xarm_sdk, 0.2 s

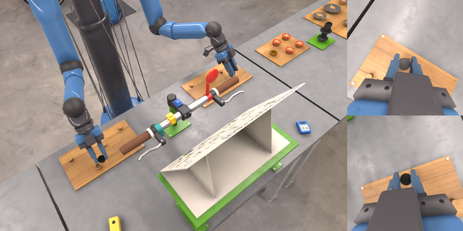R 584 -345 73, 56 -6 -82, -17 -98 -5, 29. L 562 388 73, 54 16 -83, 35 -93 5, 29. Base. Camera 1190 -371 973, -52 33 -79, 60 80 -6
right.set_servo_cartesian([583.9, -345.3, 72.9, -176.6, -34.3, -11.7])
right.set_gripper_position(260)
left.set_servo_cartesian([562.4, 388.1, 72.5, 176.6, -33.8, 22.7])
left.set_gripper_position(262)
base.move(0.0, 0.0, 0.0)

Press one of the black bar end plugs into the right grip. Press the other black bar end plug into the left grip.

right.set_servo_cartesian([594.4, -345.2, 86.1, -167.2, -31.9, -17.4])
right.set_gripper_position(0)
left.set_servo_cartesian([576.1, 383.1, 86.5, 168.0, -29.4, 27.6])
left.set_gripper_position(0)
base.move(-0.1, 0.1, 0.0)
